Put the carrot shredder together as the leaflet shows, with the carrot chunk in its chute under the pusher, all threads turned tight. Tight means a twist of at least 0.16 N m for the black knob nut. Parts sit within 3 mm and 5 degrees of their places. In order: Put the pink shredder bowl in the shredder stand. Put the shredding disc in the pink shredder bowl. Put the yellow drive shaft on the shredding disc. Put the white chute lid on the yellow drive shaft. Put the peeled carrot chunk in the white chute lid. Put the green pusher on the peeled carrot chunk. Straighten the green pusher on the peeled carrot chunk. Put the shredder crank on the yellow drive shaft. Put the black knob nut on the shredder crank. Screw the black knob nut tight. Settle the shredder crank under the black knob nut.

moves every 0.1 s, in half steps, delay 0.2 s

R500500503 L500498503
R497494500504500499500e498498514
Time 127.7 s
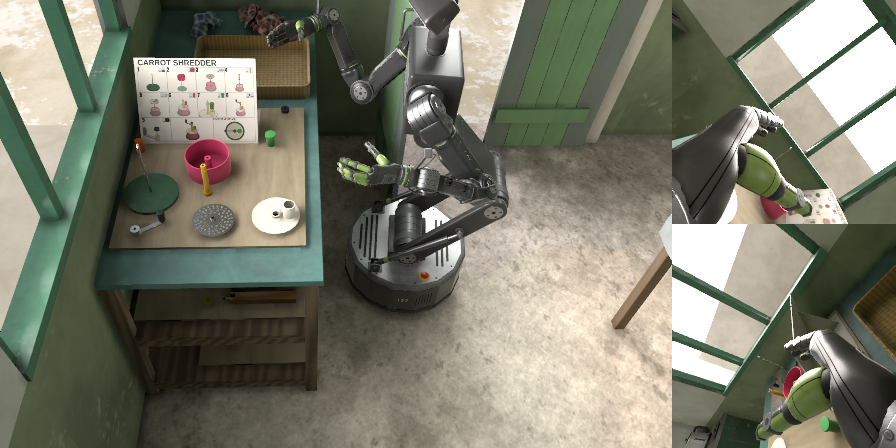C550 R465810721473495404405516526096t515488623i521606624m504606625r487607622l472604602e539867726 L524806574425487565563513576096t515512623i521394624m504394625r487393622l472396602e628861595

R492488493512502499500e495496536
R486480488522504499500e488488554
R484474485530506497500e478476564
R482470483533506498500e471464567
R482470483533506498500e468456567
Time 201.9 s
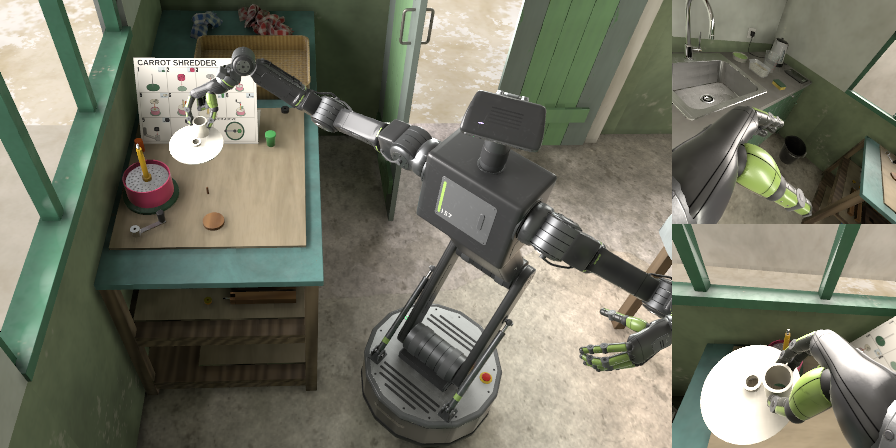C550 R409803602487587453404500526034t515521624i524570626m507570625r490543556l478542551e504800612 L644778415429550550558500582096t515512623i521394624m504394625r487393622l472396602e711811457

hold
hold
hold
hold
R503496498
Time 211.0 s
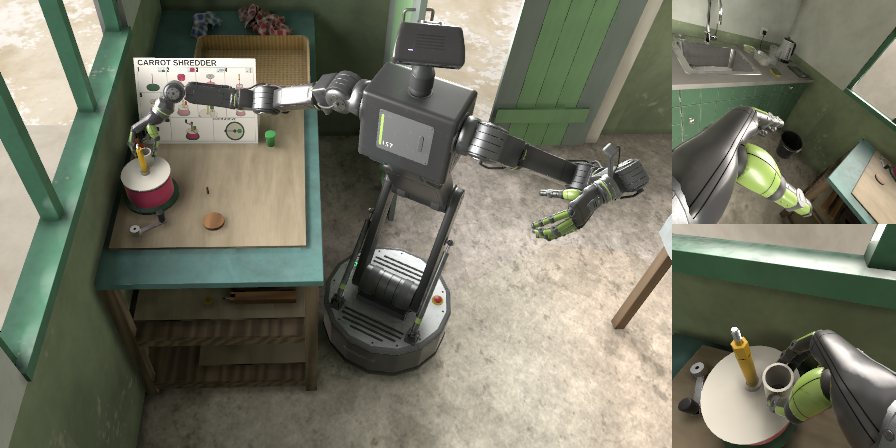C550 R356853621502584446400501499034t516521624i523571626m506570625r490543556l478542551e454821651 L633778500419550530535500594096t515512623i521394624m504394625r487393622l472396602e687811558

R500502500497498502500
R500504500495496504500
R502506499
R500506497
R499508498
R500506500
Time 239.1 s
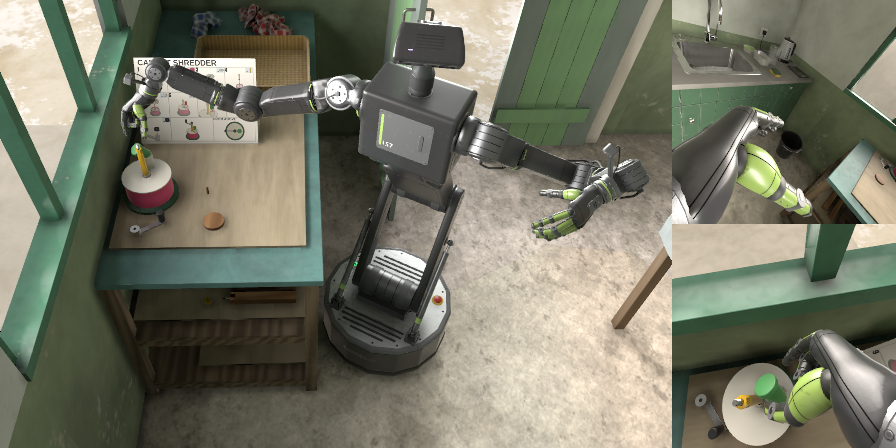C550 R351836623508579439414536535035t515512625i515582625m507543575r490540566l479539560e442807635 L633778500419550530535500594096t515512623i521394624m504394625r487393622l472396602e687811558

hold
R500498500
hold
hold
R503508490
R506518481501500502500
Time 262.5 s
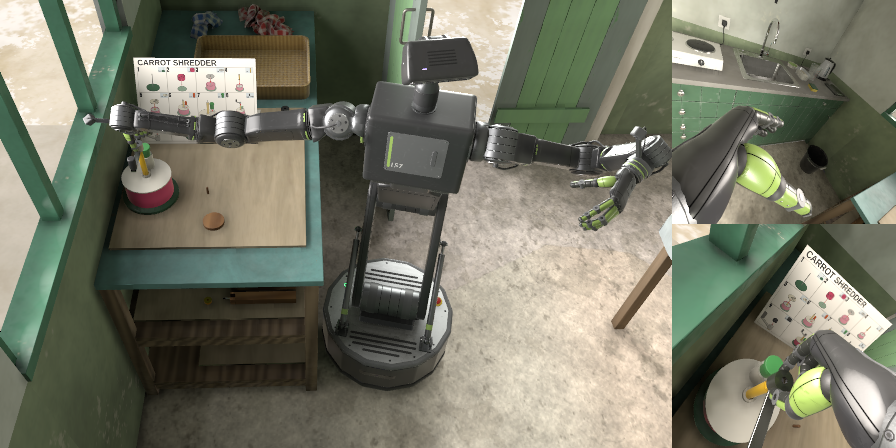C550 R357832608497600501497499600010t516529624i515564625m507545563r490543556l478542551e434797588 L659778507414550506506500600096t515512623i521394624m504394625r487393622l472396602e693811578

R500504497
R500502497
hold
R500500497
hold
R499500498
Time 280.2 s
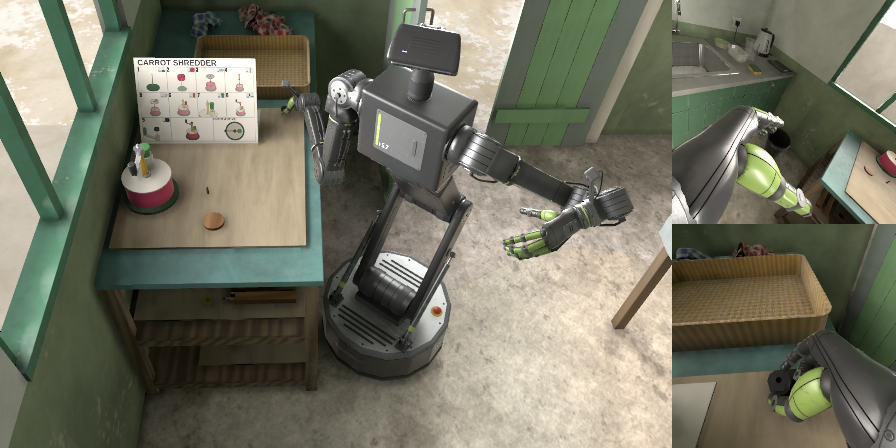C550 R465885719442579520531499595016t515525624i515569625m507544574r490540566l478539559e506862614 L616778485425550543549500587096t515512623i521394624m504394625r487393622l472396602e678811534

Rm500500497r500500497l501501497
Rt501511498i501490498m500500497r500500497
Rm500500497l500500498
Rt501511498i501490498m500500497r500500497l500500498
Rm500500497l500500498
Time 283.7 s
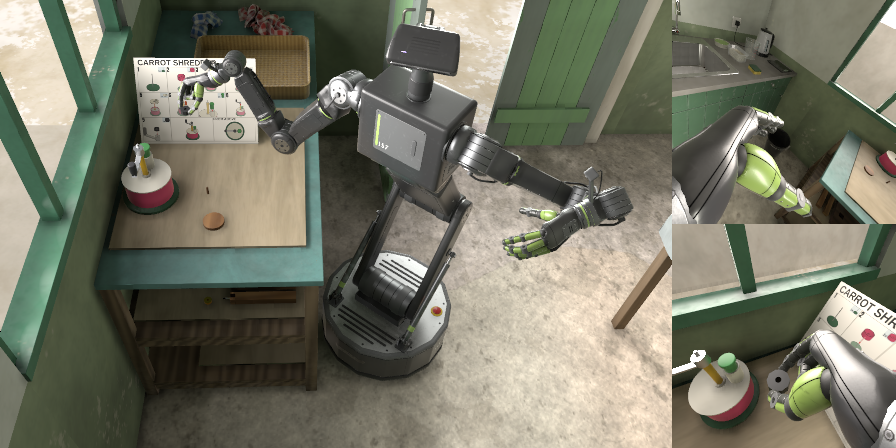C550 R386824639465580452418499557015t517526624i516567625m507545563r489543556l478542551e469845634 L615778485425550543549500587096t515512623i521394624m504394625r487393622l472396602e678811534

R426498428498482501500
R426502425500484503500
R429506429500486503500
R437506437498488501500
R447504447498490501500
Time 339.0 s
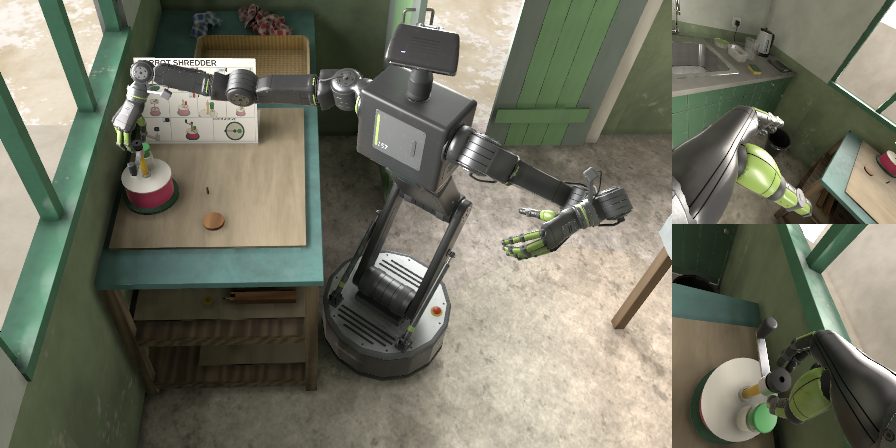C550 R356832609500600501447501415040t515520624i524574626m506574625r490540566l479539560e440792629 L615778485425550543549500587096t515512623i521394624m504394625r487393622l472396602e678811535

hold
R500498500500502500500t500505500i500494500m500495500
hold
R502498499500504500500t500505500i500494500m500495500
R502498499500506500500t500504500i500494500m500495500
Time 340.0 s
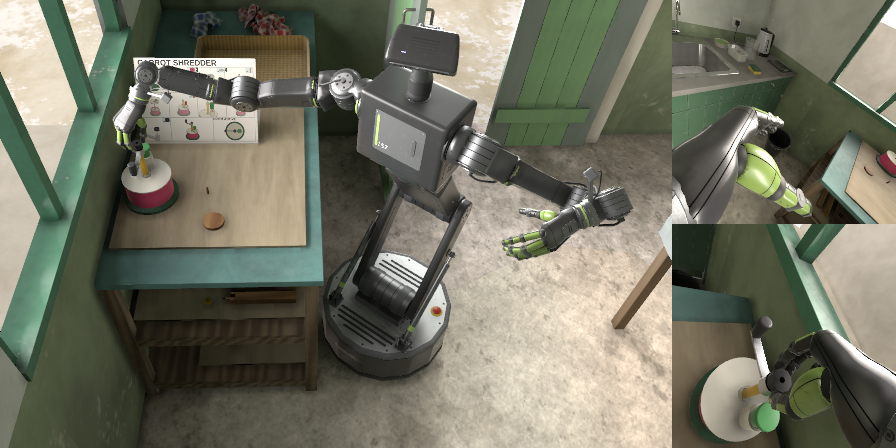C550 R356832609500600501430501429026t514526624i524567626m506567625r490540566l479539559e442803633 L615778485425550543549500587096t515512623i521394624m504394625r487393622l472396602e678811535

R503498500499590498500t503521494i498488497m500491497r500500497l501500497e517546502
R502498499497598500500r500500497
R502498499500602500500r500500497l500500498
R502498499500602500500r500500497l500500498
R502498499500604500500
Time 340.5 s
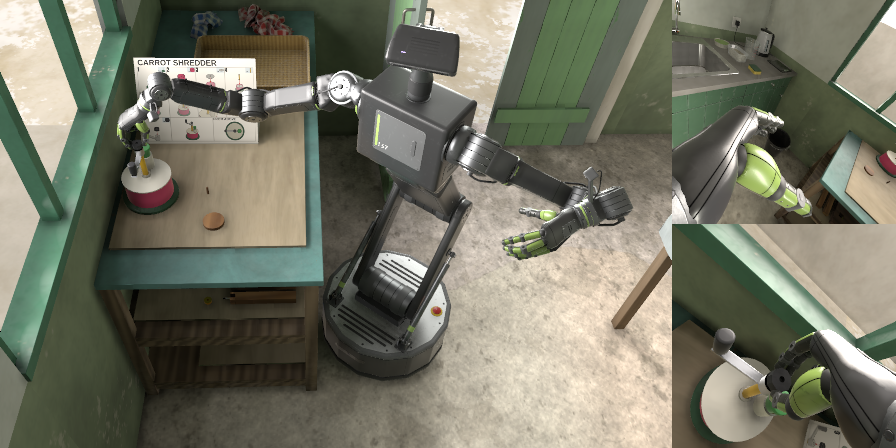C550 R356832609500600501400500505024t514527624i524567626m506565625r491540561l479539555e445814632 L615778485425550543549500587096t515512623i521394624m504394625r487393622l472396602e678811534

R502498499500588500500t503519494m500492497r499501497l500501498
R500498500500548500500
R500498500502514499500t504518495i499489497m500493498
Ri499490497r500501499l500501499
R500498500500500500500t504516496i499491498m500494498
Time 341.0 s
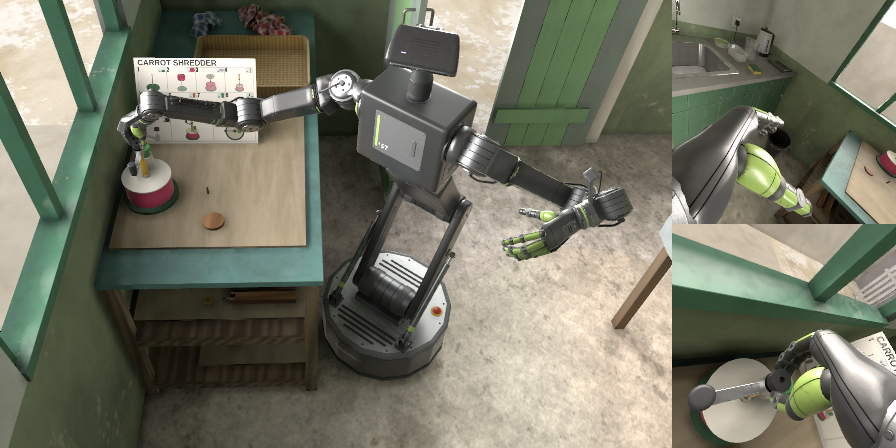C550 R357832609500600501420499560024t514527624i524566626m506565625r490541557l479540552e443811620 L615778485425550543549500587096t515512623i521394624m504394625r487393622l472396602e678811534

R500498500t504512497i499493498m500496498r500501499l500501499
Rr500501499
Rt502508499i499496499m500497499
R500498500500498500500t500502500i500499500m500499500r500500501
R500498500500490500500t500499500i500502500m500502500r500499501
R499498498500476500500t500497500i500504500m500504500
R499498498500458500500t500493500i500508500m500508500r500499501l500499501
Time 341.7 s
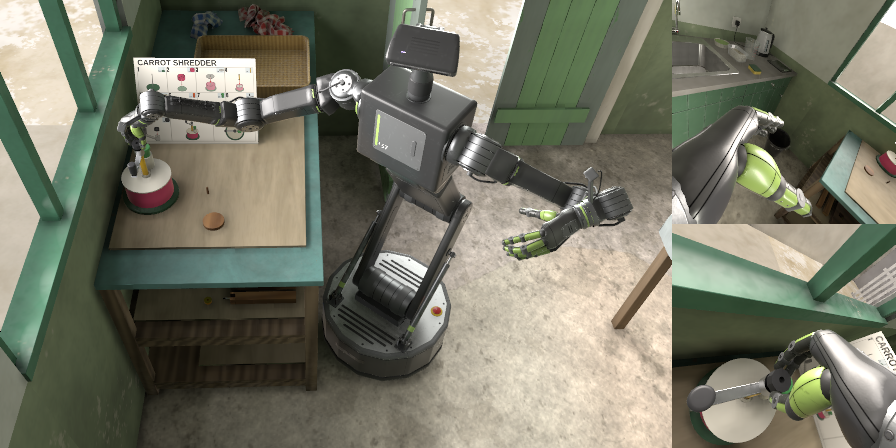C550 R357832609500600501419499559026t514525625i525567626m506566625r490542557l478542551e443811621 L615778485425550543549500587096t515512623i521394624m504394625r487393622l472396602e678811534

R501500502499430498500t501493500i499507500r500500503l501498503
R502500503499408498500t501497500i499503500r500499503l501498506
R501496504500400500500m500501500r500499506l500500504
R500496503500400500500l500500502
R500498500498400501500r500501503l500500502
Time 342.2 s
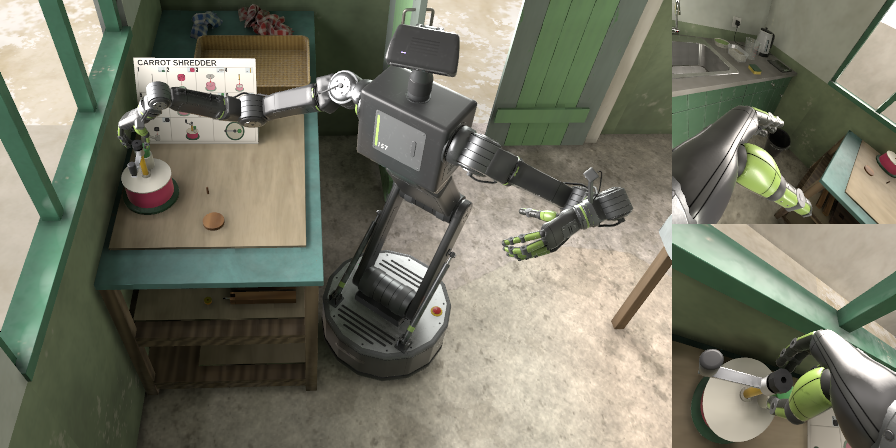C550 R356832609501600501400501503041t515519625i524575626m506574625r490540560l479539555e445814633 L615778485425550543549500587096t515512623i521394624m504394625r487393622l472396602e678811534

R500498500498408501500r500500502
R500498500498430501500r500500502l500500502
R500496500498448501500
R500498500500456500500
R500498500500460500500l501499501
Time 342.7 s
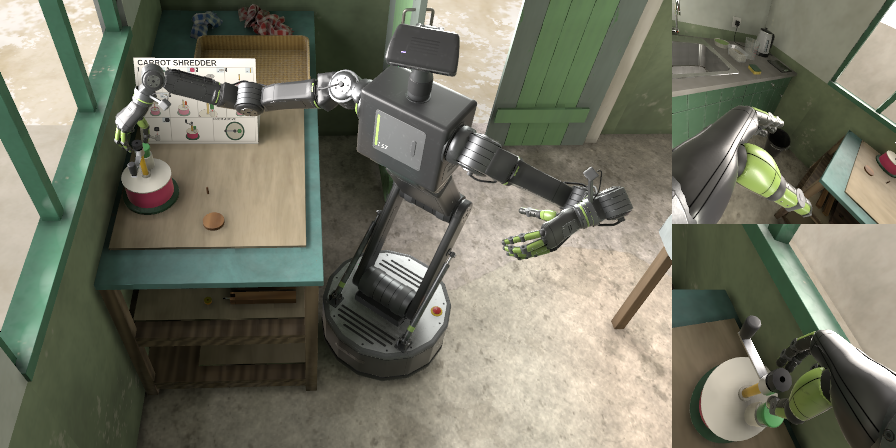C550 R356832609500600501427501432040t515519625i524574626m506574625r490540566l478540558e442804633 L615778485425550543549500587096t515512623i521394624m504394625r487393622l472396602e678811534

R502498499500468500500
R503496500500484500500
hold
hold
hold
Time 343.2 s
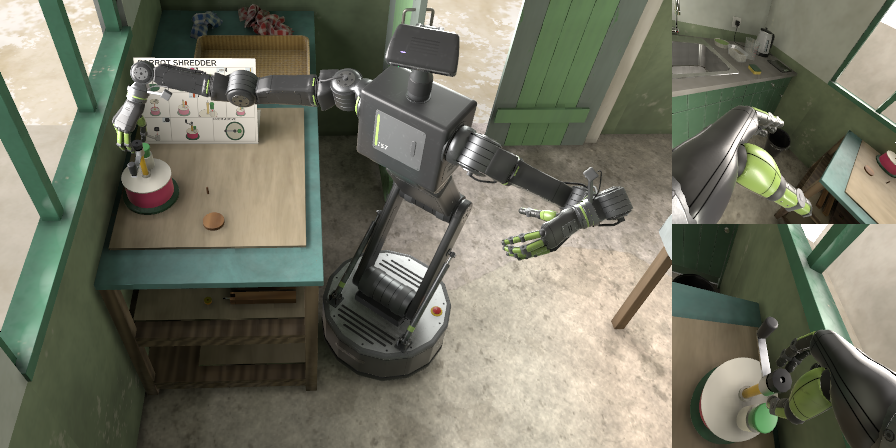C550 R356832609500600501448501415040t515519625i524574626m506574625r490540566l479539560e440792629 L615778485425550543549500587096t515512623i521394624m504394625r487393622l472396602e678811534

Rt500512500i500493500m500488500
R500498500500502500500
R500498500500504500500t500505500i500493500m500494500
R502498499500506500500t500502499i500497499m500498499
R501500502500514500500t501513496i499494498m499493497r500501499l500501499
R501500502500526500500t503524492i499489497m499489495r500500497l500500497
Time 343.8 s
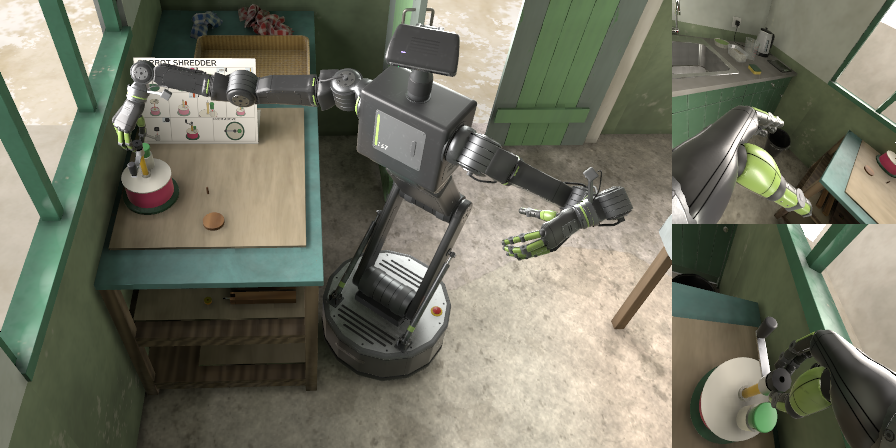C550 R356832609500600501446501416027t514525625i524568626m507567626r490540566l479539560e440794629 L615778485425550543549500587096t515512623i521394624m504394625r487393622l472396602e678811534

R501498502500546500500t504531489i498486496m499485494
R503498500500564500500r500500497l501500497
R503498500500576500500i498485495r500500497
R503498498500588500500t504528489r500500497l501501498
R502498499500598500500t504527490m500487495r500500497l500500498
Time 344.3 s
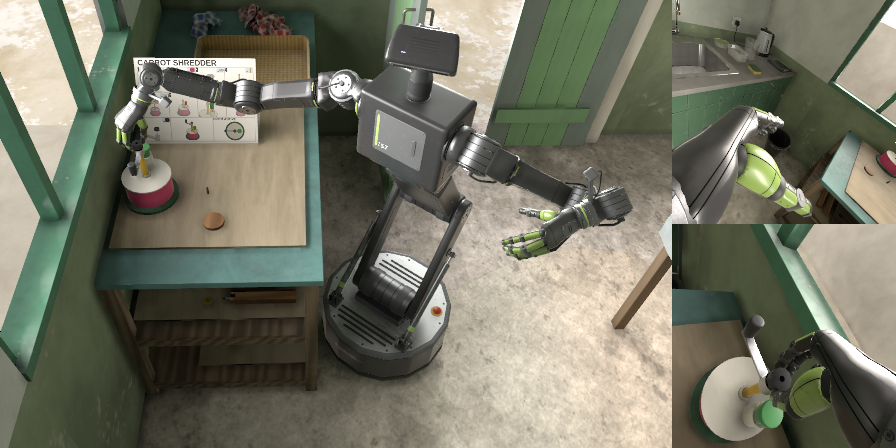C550 R356832609500600501417501444023t514529624i524567626m505565625r491540562l479539556e444809636 L615778485425550543549500587096t515512623i521394624m504394625r487393622l472396602e678811534

R502498499498602501500t505526491i497486496m500488495l500500498
R500498497500604500500t505525491i497487496r499501497l500500498
R499498498500604500500t504524492m500489496l500501498
R499498498500590500500t504523492i498488496m500490496
R499498498500552500500r500501499l500501499
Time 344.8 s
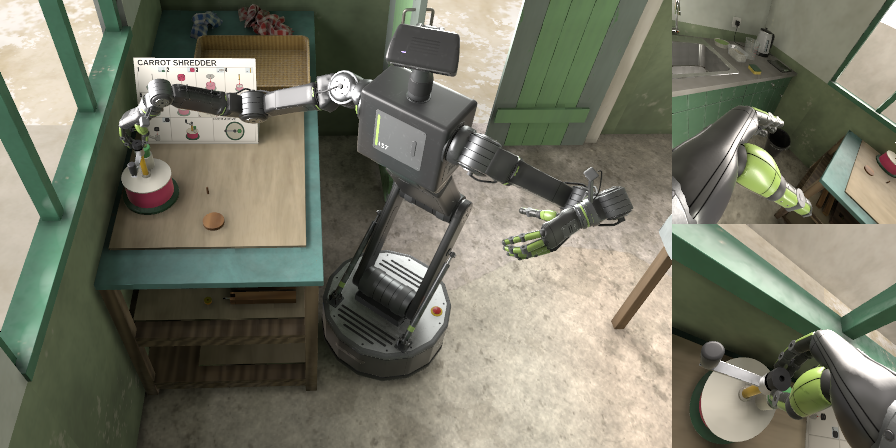C550 R357832609500600501405500532023t514528624i524567625m505564625r490540558l479540553e444812627 L615778485425550543549500587096t515512623i521394624m504394625r487393622l472396602e678811534

Rl500501499
Ri498489497r500501499
Rr500501499
Rt503516496i498493498m501494498
R498498501500498500500t501504499i500498499m500498499r500500501
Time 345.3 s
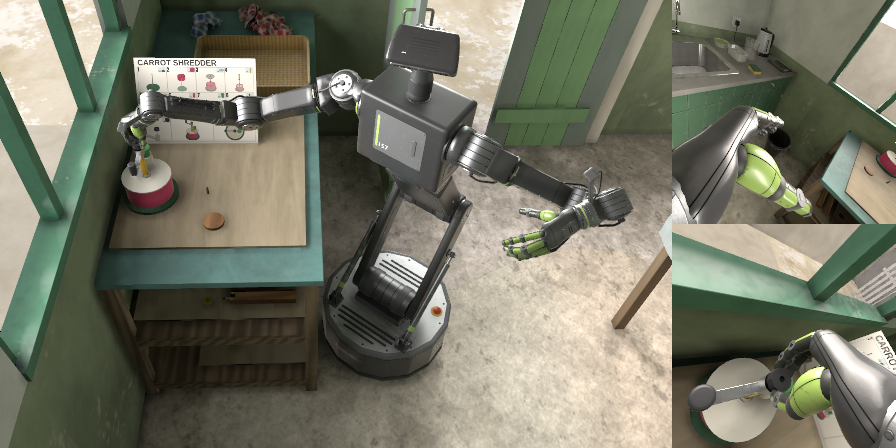C550 R357832609500600501420499560023t513528624i524566625m505564625r490542556l478541551e443810621 L615778485425550543549500587096t515512623i521394624m504394625r487393622l472396602e678811534

R497498500500492500500t500498500i500501500m500501500r500499501
R499498498499478498500t500497500i500503500m500503500
R499498498499458498500t500494500i500507500m500507500r500500501l500499501
R500500500499430498500t501493500i500508500m500509500r500498503l500499504
R500498503500408500500t501495500i500504500m501506500r500499506l500499503
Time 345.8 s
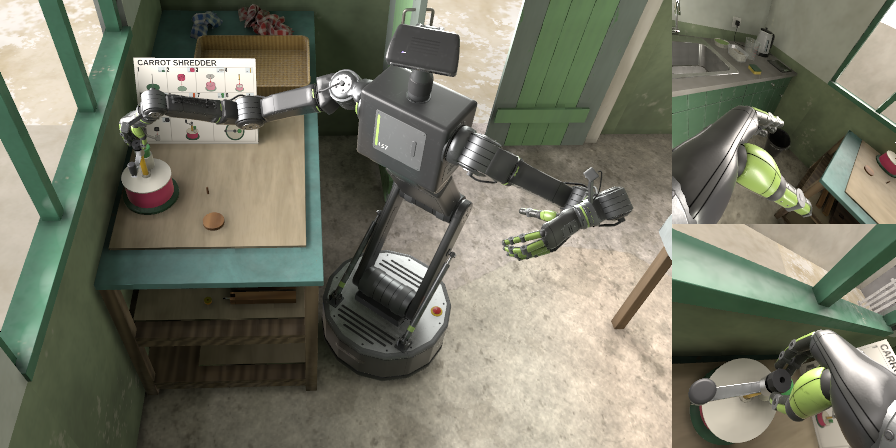C550 R356832609500600501411500546031t513523624i524570625m505569625r490541557l478541551e444812625 L615778485425550543549500587096t515512623i521394624m504394625r487393622l472396602e678811534

R500496503500400500500t501499500r500500504l501499505
R501496502500400500500r500500502l501499504
R501498502499400498500r500500502l501499504
R500498500497406500500l500500502
R500496500497426502500r500500502
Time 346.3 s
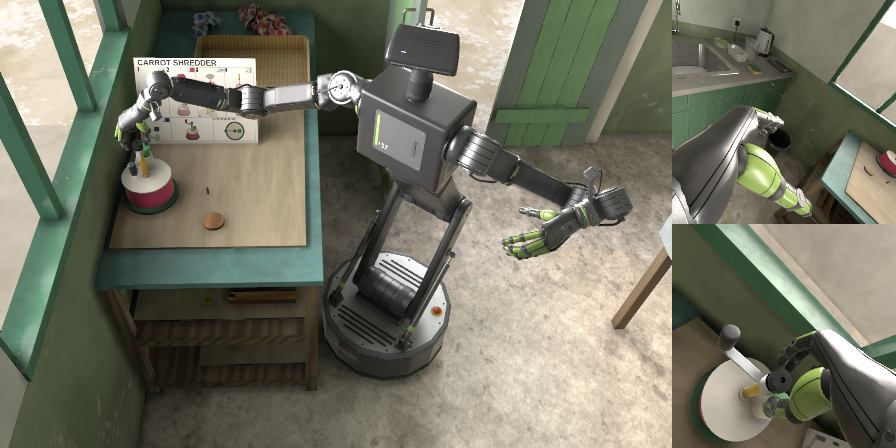C550 R356832609501600502408502460040t514519624i524575625m506575625r490540563l479539558e445810636 L615778486425550543549500587096t515512623i521394624m504394625r487393622l472396602e678811534

R502498499498448501500r500500502l500500501
R500498500500458500500
R498498501500460500500
R501498502500468500500
R503496500500482500500
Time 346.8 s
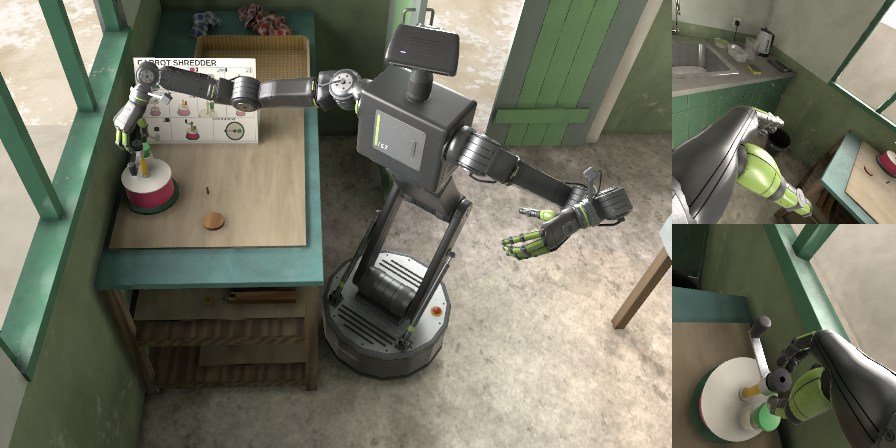C550 R356832609500600501441501419040t514519624i524575625m506575625r490540566l479539560e440797631 L615778485425550543549500587096t515512623i521394624m504394625r487393622l472396602e678811534

hold
hold
hold
R500498500500502500500t501511500i499490500m500489500
R502498499i499488500m500488500
R502498499500504500500t500503500i500499500m500499500
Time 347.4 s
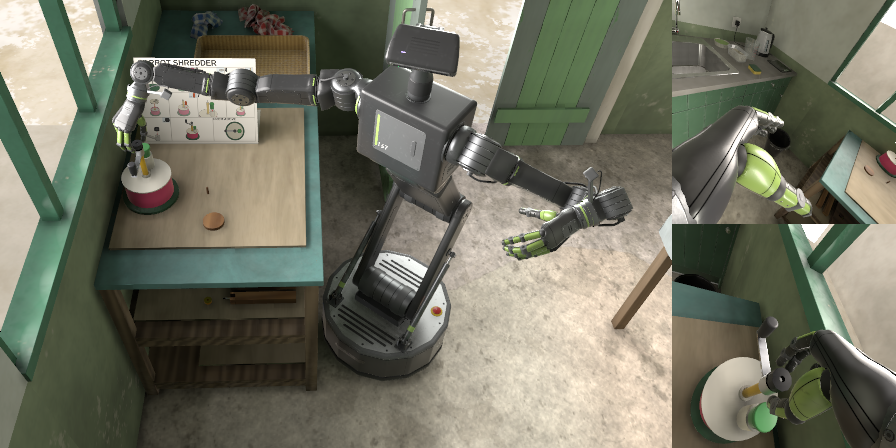C550 R356832609500600501447501415039t514520624i524574625m506574625r490540566l479539560e439791629 L615778485425550543549500587096t515512623i521394624m504394625r487393622l472396602e678811534

R501498502500506500500t501512497i499496499m500497498r500501499l500500498
R501498502500514500500t503523492i499491497m499491496r500500497
R502498499500526500500t503528490i498486496m499487495l501500497
R502498499500546500500r500500497
R502498499500564500500t504528490i498484496m500487495r500500497l501501497e522570523
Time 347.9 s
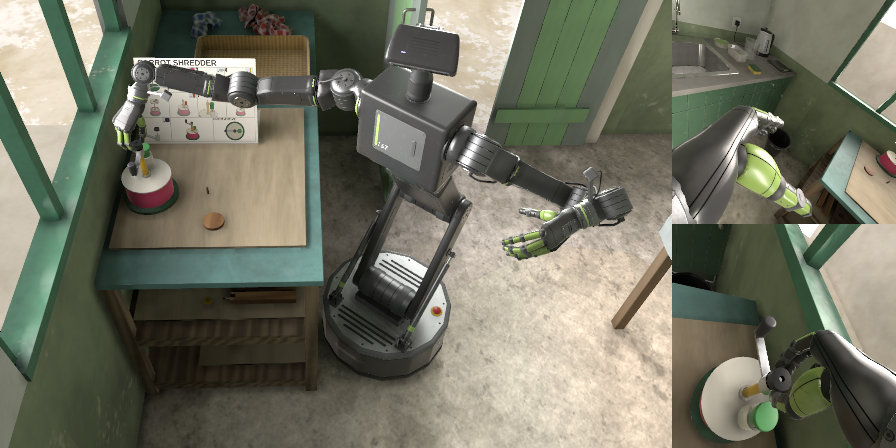C550 R356832609501600501440501420024t515528624i524568625m506567625r490540564l479539558e441799632 L615778485425550543549500587096t515512623i521394624m504394625r487393622l472396602e678811534

R502498499500574500500r500500497
R502498499500588500500r500500497l500500498
R502498499500598500500r499500497l500500498e511536484
R502498499500602500500
R500498497500604500500t505526491i497486496m500489496r500501498l500501498
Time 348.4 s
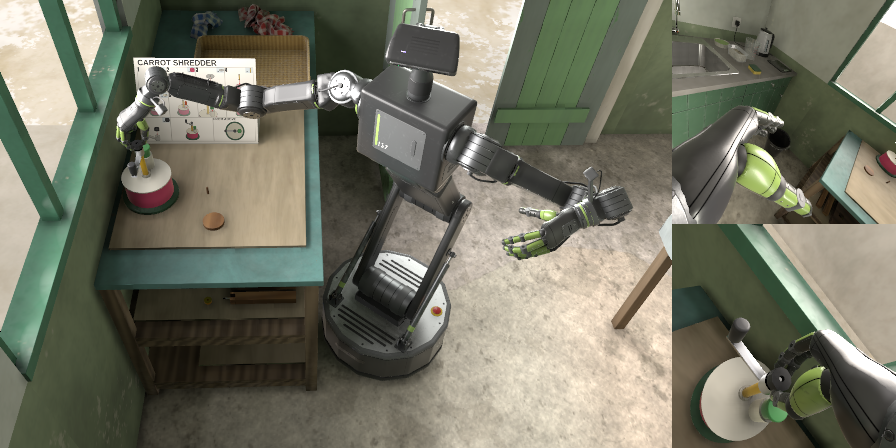C550 R356832609500600501403501475023t514528624i524567626m506565625r491540559l479540554e446813634 L615778485425550543549500587096t515512623i521394624m504394625r487393622l472396602e678811535

R500498497500604500500
R499498498501592502500t505525491i498487496m500490496l500501499
R499498498503552500500r499501499l500501499
Rm500491496
R498498501t506524492r500502499
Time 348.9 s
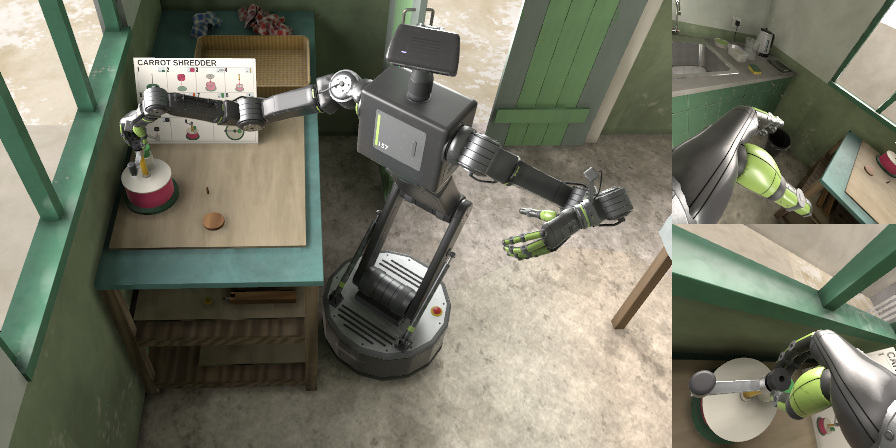C550 R357832609499600500418499558023t513528624i524567625m506565625r490541557l478541552e444812620 L615778485425550543549500587096t515512623i521394624m504394625r487393622l472396602e678811534

hold
Rt504516496i498492498m500494498r500501500
R497498500500498500500t500504499i500498499m500499499r499499500
R497498500499492498500t499499500i500501500m500502500
R497498500500478497500t500497500i500504500m500504500r500499500
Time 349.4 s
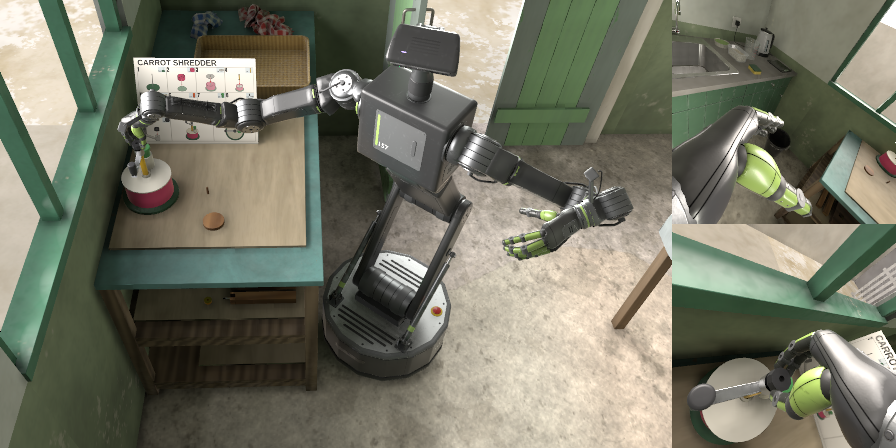C550 R357832609499600501420499560024t514527624i524567625m506565625r490543556l478541551e443811620 L615778485425550543549500587096t515512623i521394624m504394625r487393622l472396602e678811534

R499498498502458499500t500494500i500507500m500506500r500499501l500500501
R500498500500432500500t501493500m500507501r500500504l500499504
R500498503500410500500i500503500m500504501r500499503l500499503
R501498504500400500500t501498500i499501500r500499506l501498505
R501498502500398500500t501500500l500500503
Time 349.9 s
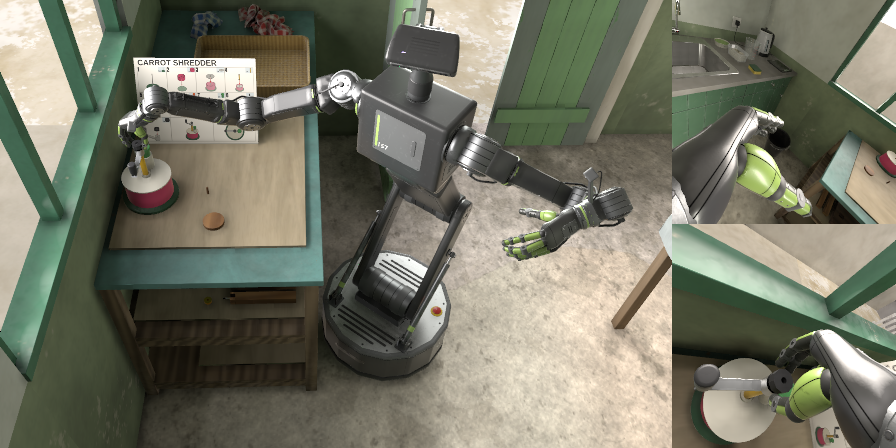C550 R356832608500600501403500524039t514520624i524574625m506573625r490541559l478541553e445814630 L615778485425550543549500587096t515512623i521394624m504394625r487393622l472396602e678811534

R501498502499400498500r500500504l500500503
R500496500497406500500
R500496500498428501500r500500502l501500501
R500498500498448501500l501500501
R498498501498458501500
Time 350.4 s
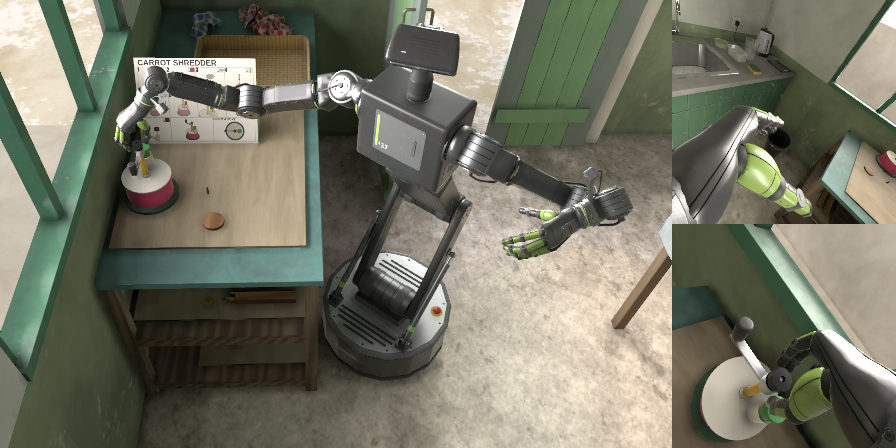C550 R356832609500600501420501439040t515519624i523574625m506574626r490540564l478540558e443806634 L615778485425550543549500587096t515512623i521394624m504394625r487393622l472396602e678811534

R498498501500460500500r500500501l500499501
R503496500500466500500
R504496499500482500500
hold
hold
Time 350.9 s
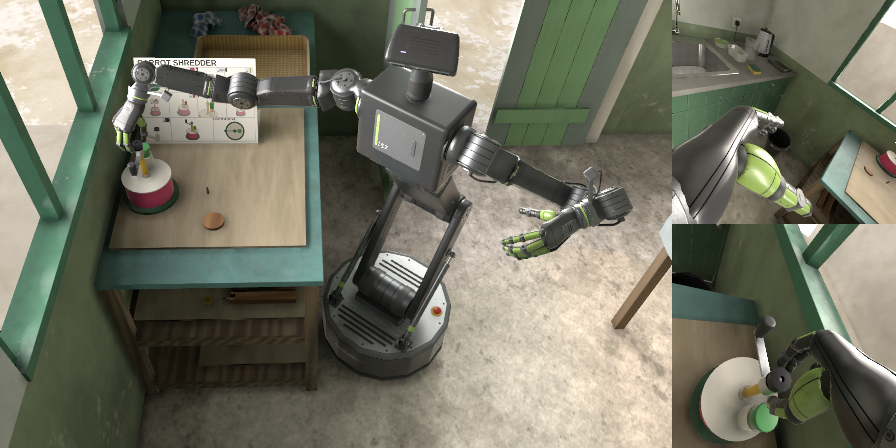C550 R356832609500600500447501415040t515519624i523574625m506574626r490540566l478539559e440792629 L615778485425550543549500587096t515512623i521394624m504394625r487393622l472396602e678811534

Rt500505500i500495500m500495500
R500498500500502500500t500504500i500496500m500497500
R500498500500504500500t501509498i500496499m500495498r500500499l501500499
R500498500500506500500t500504500i500496500m500495500r500501500l501500500
R501498502500514500500t500503500i500496500
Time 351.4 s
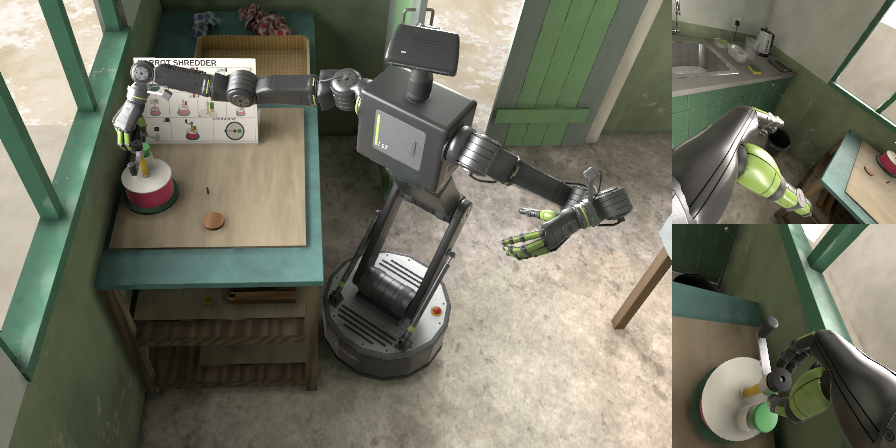C550 R356832609500600501447501415033t515523624i523571625m506570626r490540566l478539559e440793629 L615778485425550543549500587096t515512623i521394624m504394625r487393622l472396602e678811534

R500498500500526500500t500497501m500496501
R503500500500546500500t501508498m500497498r500500499
R503498500500564500500t502520495i499493498m500492496r500500497l500500498
R503498500500576500500t503530489i498488496m500488494
R503498500500588500500t503527490i498487496r500500497l501500497
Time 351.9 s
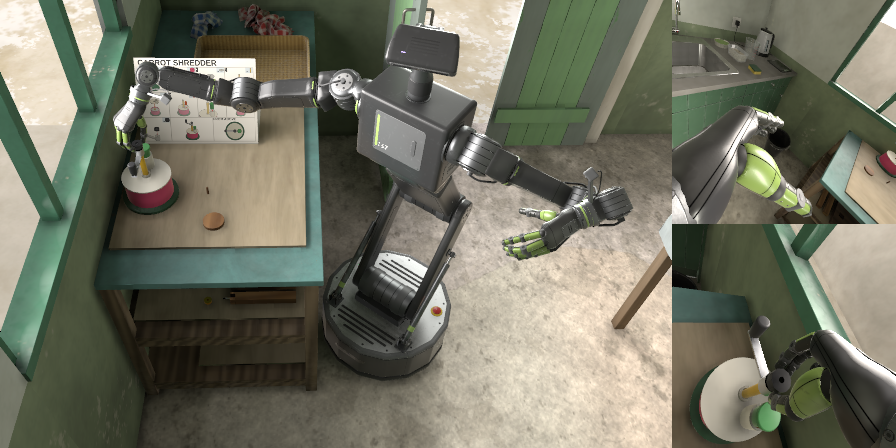C550 R356832609500600501426501433026t515526624i524567625m506566625r490541566l479539559e443807635 L615778485425550543549500587096t515512623i521394624m504394625r487393622l472396602e678811534

R502498499500598500500t504528490i498485496m499486495r500500497
R502498499498602501500r500500497l501501498
R502498499498602501500r500500497l500500498
R500498500500602500500
R500498500500590500500t504527490m500487495r500501497l500500498
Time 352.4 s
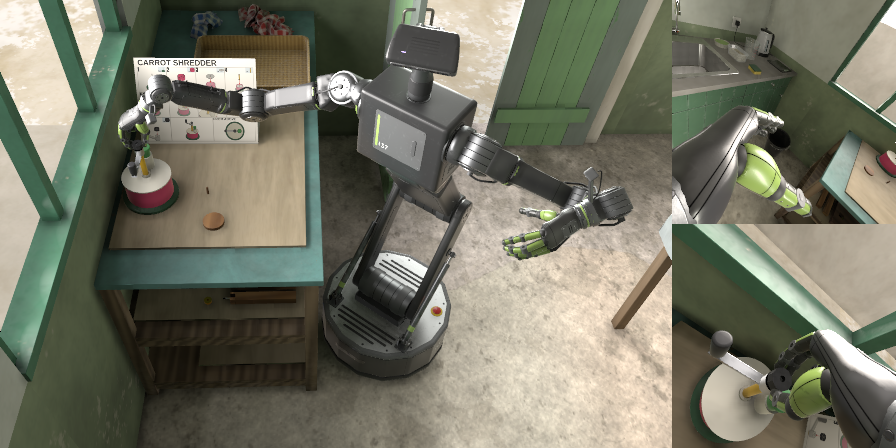C550 R357832609500600500401500513023t515528624i524567625m506565625r490540561l479540555e445814631 L615778485425550543549500587096t515512623i521394624m504394625r487393622l472396602e678811534

R500498500500552500500
Rt504526491i498487496m500488495r500501498l500501498
Rt504525491i498488496r500501498
Rm500489495l500501499
Rt502517495i499492498m500493497
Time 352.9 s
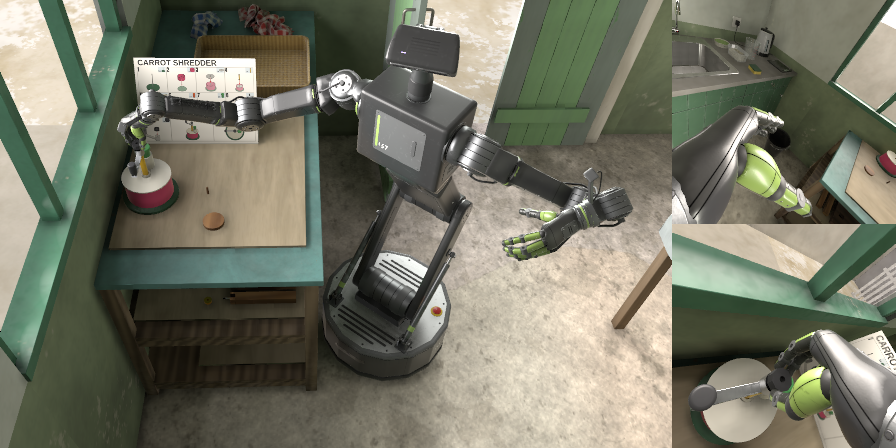C550 R357832609500600501420499560023t515528624i524566625m506565625r490541557l479540552e443811621 L615778485425550543549500587096t515512623i521394624m504394625r487393622l472396602e678811534

R500498503500498500500t500504499i500498499m500498499r500500501
R498498501500492500500t500499500i500502500m500501500l500499501
R500498500500478500500t500497500i500504500m500504500
R499498498500460500500t500494500i500507500m500507500r500499501
R498500501502432499500t500493500m500508500r500498503l501499502
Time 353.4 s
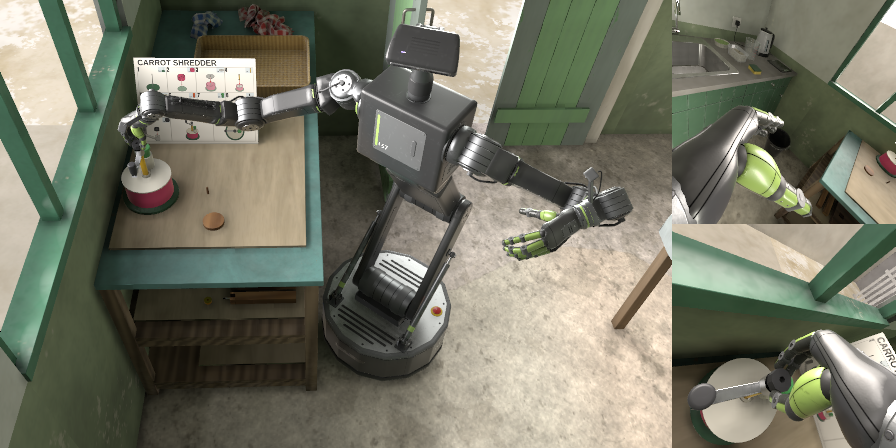C550 R357832609500600501417500556027t515525624i524568625m506566625r490542557l478540552e444811623 L615778485425550543549500587096t515512623i521394624m504394625r487393622l472396602e678811534

R500500503500410500500t500495500m500505500r500497503l501499505
R501498502499402498500t500499500i499501500r500500505
R501496502499398498500l500500503
R501496502498400501500r500501503l500500503
R500496500498406501500l500500502
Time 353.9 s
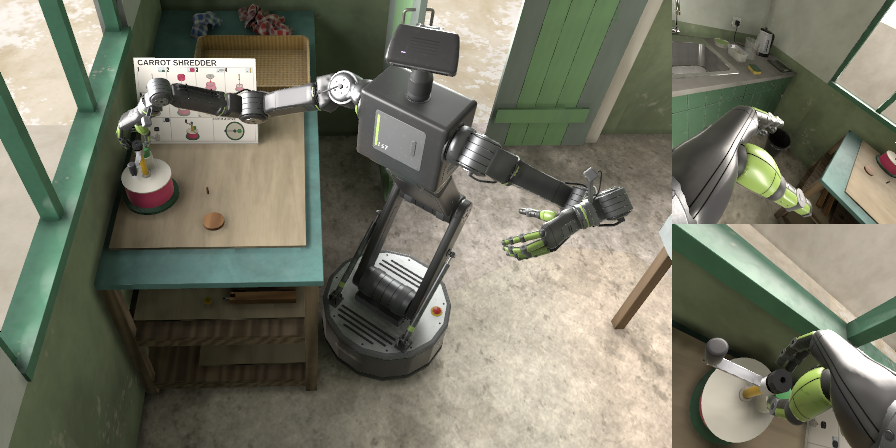C550 R356832609501600501401501487041t515519624i524574625m506574625r491540562l479539557e445812635 L615778485425550543549500587096t515512623i521394624m504394625r487393622l472396602e678811534

R500498500498428501500r499500502
R502498499497450500500
R502498499500458500500r500500501
R500498500500460500500
R500498500500466500500
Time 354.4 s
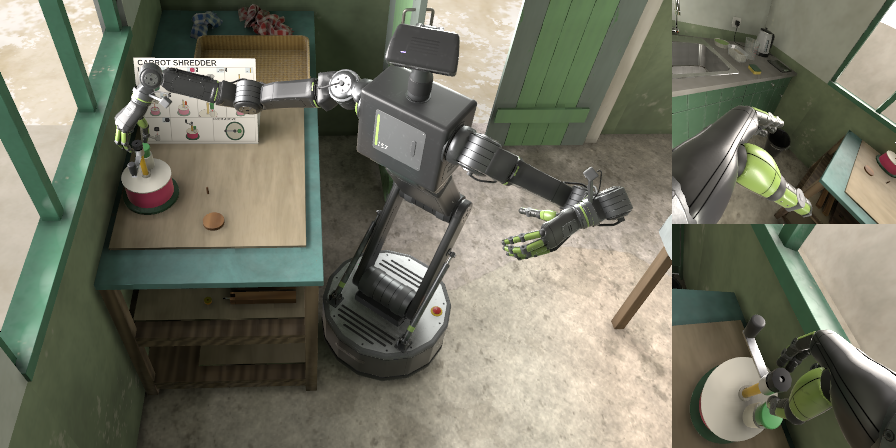C550 R356832609500600501432501427040t515519624i523574625m506574625r490540565l479539559e441801633 L615778485425550543549500587096t515512623i521394624m504394625r487393622l472396602e678811534

R502496499500482500500
hold
hold
hold
Rt500509500i500491500m500491500
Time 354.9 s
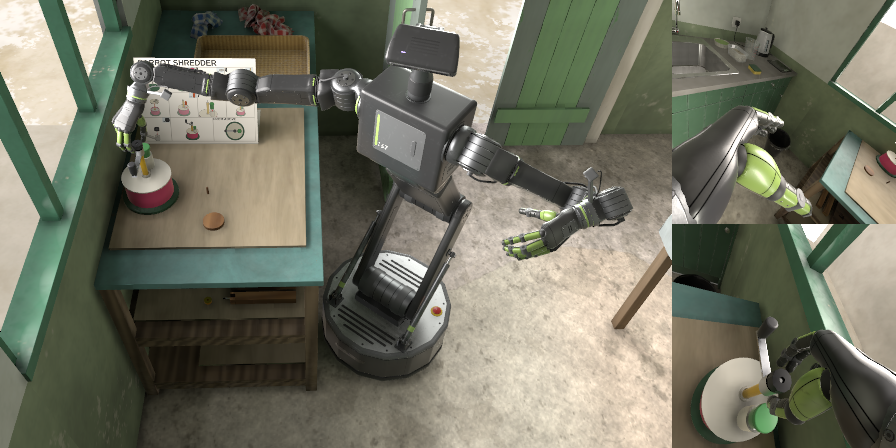C550 R356832609501600501447501415040t515519624i523574625m506575625r490540566l479539559e439791629 L615778485425550543549500587096t515512623i521394624m504394625r487393622l472396602e678811534

Rt500512500i500489500m500488500
R501498502500504500500t501502500i500499500m500499500
R501498502500506500500t501511497i499496499m500497498r500500499l500500499
R501500502500514500500t502522493i499491497m500492496r500500497l501500497
R500498500500526500500t503528490i498486496m500488495
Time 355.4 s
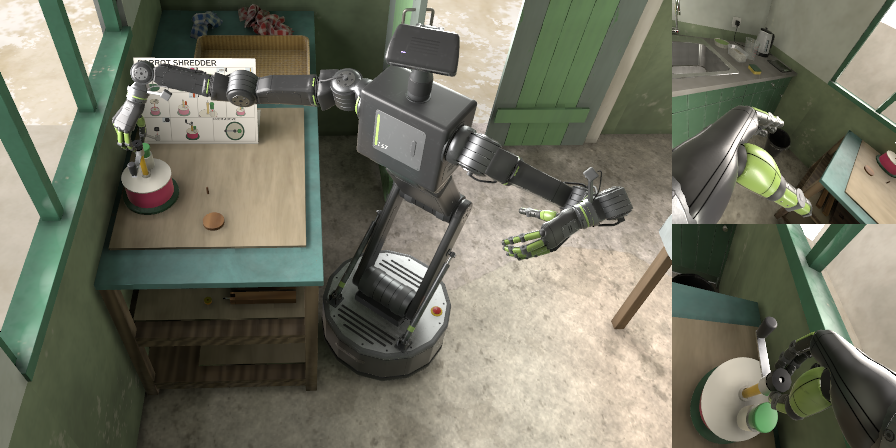C550 R356832609501600501445501416027t515526624i523569625m506568625r490540565l479539559e440793629 L615778485425550543549500587096t515512623i521394624m504394625r487393622l472396602e678811534

R502498499500546500500t502523492i498488496m500491496r500500497l501501497
R502498499498564501500t503525491i498487496m500490496r500500497e522574523
R502498499498576501500r500500497l500500498
R500498500500588500500r500500497l500500498
R502498499502598499500t504525491l500500498
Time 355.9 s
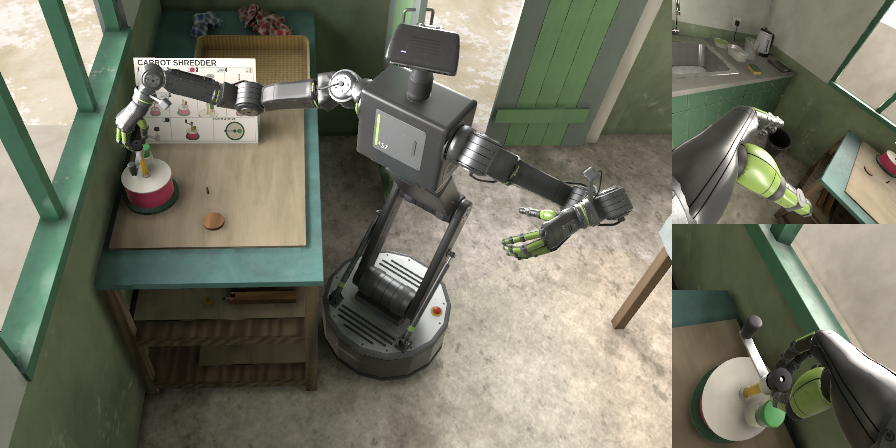C550 R356832609500600500413500450023t514528624i524567625m506566624r490540560l479540555e445810635 L615778485425550543549500587096t515512623i521394624m504394625r487393622l472396602e678811535

R500498500500604500500r500501497l500501498
R500498500500604500500
R500498500502604499500
R498498501503592500500i498487496r499501499l500501499
R498496501503552500500
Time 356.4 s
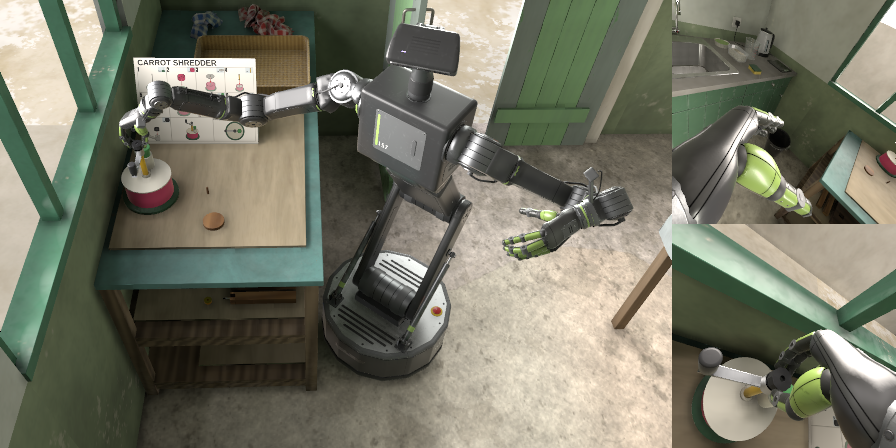C550 R357832609501600500408501540023t514528624i524567625m507566624r491541557l479540552e444813626 L615778485425550543549500587096t515512623i521394624m504394625r487393622l472396602e678811535

R500496503503516500500
Rt506525491r500502499l500501499
R500496503500500500500
Rt503517495i499492498m499493498r500501500
R500498503500498500500t500504499i500498500m500498500r500499501l500499501
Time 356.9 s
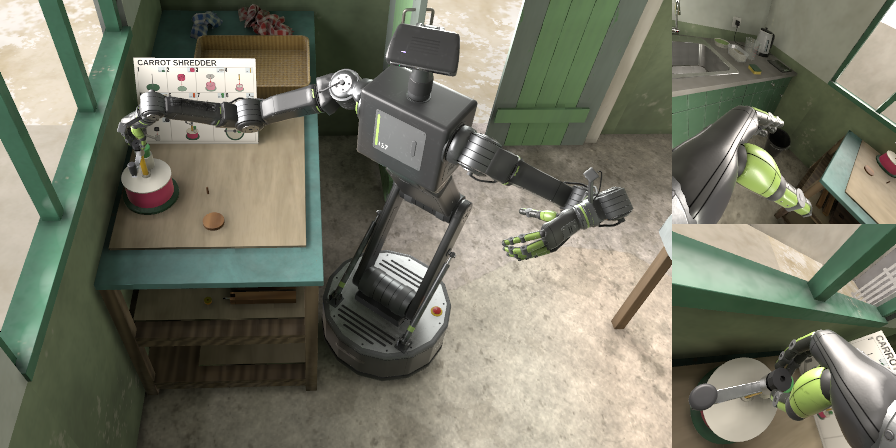C550 R357832609500600501420499560023t514528624i524567625m506566624r490543556l478542551e443811620 L615778485425550543549500587096t515512623i521394624m504394625r487393622l472396602e678811535

R497498502500492500500t499499500i500501500m500502500
R497498502502478499500t499497500i500503500m501504500
R497498500502460499500t500493500i500507500m500507500r500499501
R498500501500432500500t501493500i500505500m500507500r500500503l500500503
R500498503499410498500t501495500m500503500r500499504
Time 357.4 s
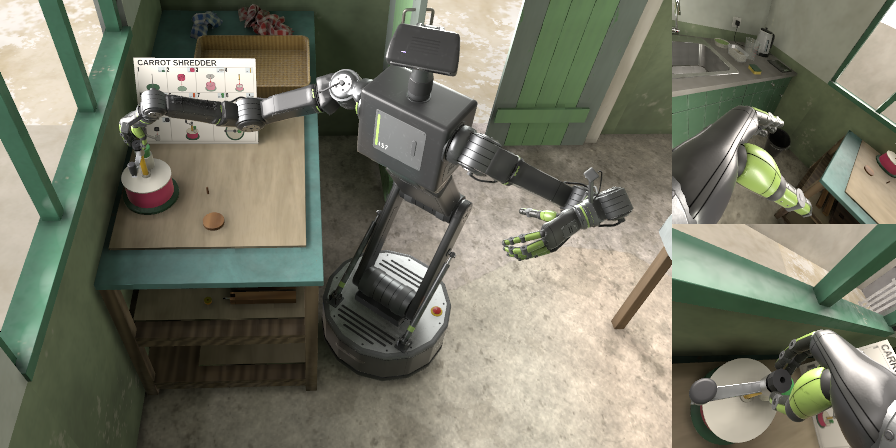C550 R356832609500600501411500546033t514523624i524571625m507571624r490542557l478541552e444812623 L615778485425550543549500587096t515512623i521394624m504394625r487393622l472396602e678811535

R502496503500400500500t501499500m500501501l501499503
R501496502498398501500r500498504l501498504
R501498502499398498500
R500498500497406500500r500499503l501499503
R500498500498430501500r500500502
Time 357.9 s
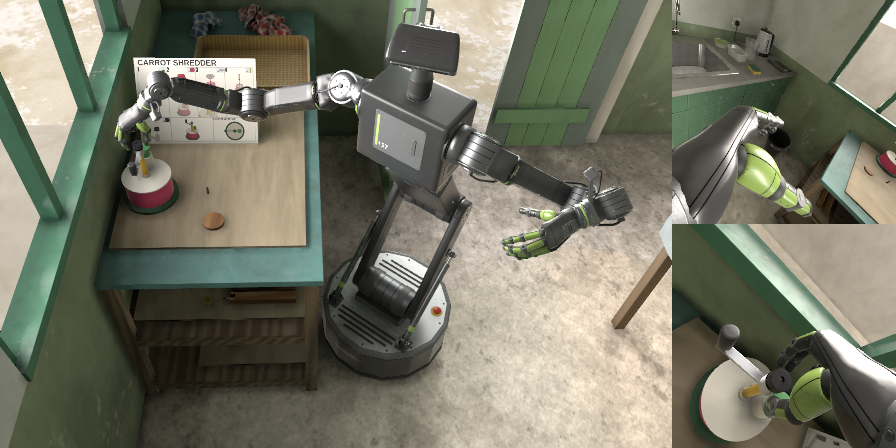C550 R356832609501600502409501460040t515519624i524574625m506574625r490540563l478539557e445811635 L615778486425550543549500587096t515512623i521394624m504394625r487393622l472396602e678811535

R502498499498450501500l500500502
R500498500500458500500r500501501
R498498501500460500500r500501501
R500496500500466500500
R503496498500480500500
